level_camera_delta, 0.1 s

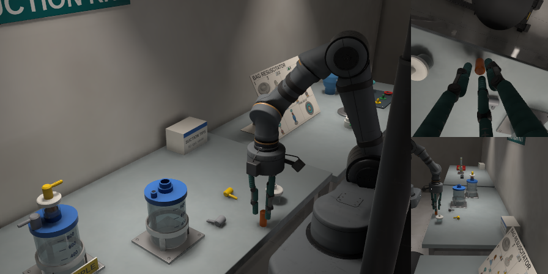R 152 687 973, 1 100 -1, 36 -1 -93, 31. Camera 740, -1 42 91, 100 2 0

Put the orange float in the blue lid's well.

R500502500500500500500
